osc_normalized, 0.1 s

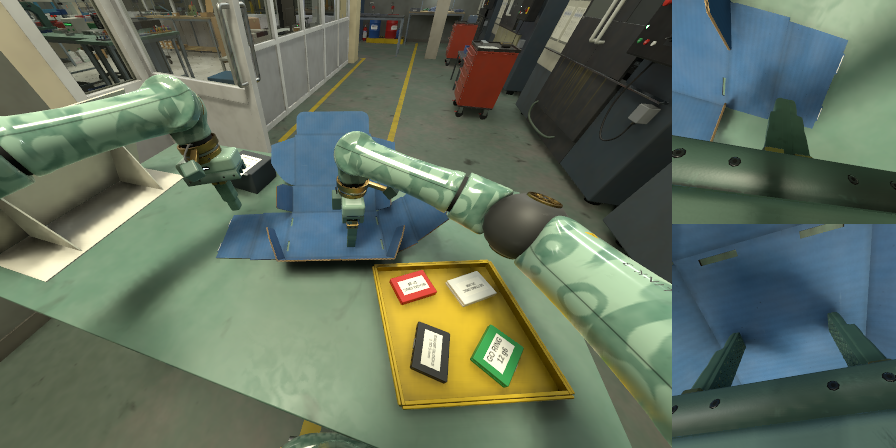R 578 -36 15, 0 0 -100, -100 -2 0, 90. L 572 232 102, -3 -16 -99, -3 99 -16, 0. Base. Head 0 46. Camera 181 0 440, 69 0 -72, 0 -100 0

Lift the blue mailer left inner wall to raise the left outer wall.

[0.000, 0.000, 0.000, 0.000, 0.000, 0.000, -0.64, -0.003, 0.102, -0.064, 0.043, -0.021, -0.014, 0.99, 0.000, 0.000, 0.000, 0.000, 0.000]
